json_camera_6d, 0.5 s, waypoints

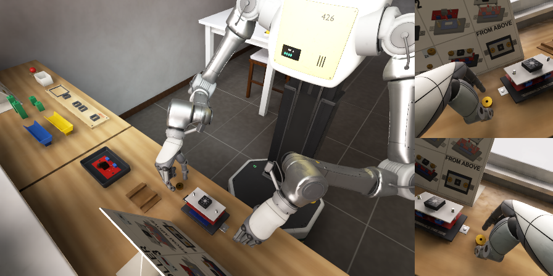R -94 146 815, 26 84 47, -66 51 -55, 24, tips 14 23 134, 16 79 135, 7 47 80, -11 43 72. L 100 259 691, -25 54 80, 66 -52 55, 25, tips 14 -23 134, 16 -79 135, 7 -47 80, -11 -44 71. Base. Camera 690, 0 -74 -68
{"right": {"position": [-0.094, 0.146, 0.815], "rotation": [0.707, 0.164, -0.688, -0.657, 0.513, -0.553], "gripper": 0.024, "thumb": [0.014, 0.023, 0.134], "index": [0.016, 0.079, 0.135], "middle": [0.007, 0.047, 0.080], "ring": [-0.011, 0.043, 0.072]}, "left": {"position": [0.100, 0.259, 0.691], "rotation": [-0.711, -0.667, 0.222, 0.656, -0.516, 0.551], "gripper": 0.025, "thumb": [0.014, -0.023, 0.134], "index": [0.016, -0.079, 0.135], "middle": [0.007, -0.047, 0.080], "ring": [-0.011, -0.044, 0.071]}, "base": [0.000, 0.000, 0.000]}

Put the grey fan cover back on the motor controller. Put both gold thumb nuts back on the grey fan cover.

{"right": {"position": [-0.094, 0.156, 0.825], "rotation": [0.707, 0.164, -0.688, -0.657, 0.512, -0.554], "gripper": 0.024, "thumb": [0.014, 0.023, 0.134], "index": [0.016, 0.078, 0.135], "middle": [0.006, 0.047, 0.080], "ring": [-0.011, 0.043, 0.072]}, "left": {"position": [0.100, 0.269, 0.701], "rotation": [-0.711, -0.668, 0.221, 0.655, -0.514, 0.553], "gripper": 0.025, "thumb": [0.014, -0.022, 0.134], "index": [0.016, -0.079, 0.135], "middle": [0.007, -0.047, 0.080], "ring": [-0.011, -0.044, 0.071]}, "base": [0.000, 0.000, 0.000]}
